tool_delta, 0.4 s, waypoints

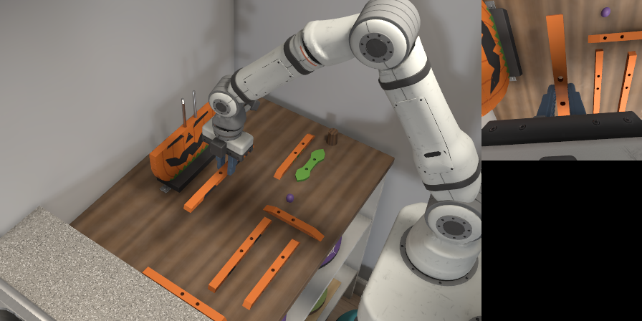R -32 995 916, -4 100 3, 82 5 -57, 19. Base. Camera 1168, 0 73 68, 100 0 0

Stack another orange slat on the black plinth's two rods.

R560378425504500501490 B500500500
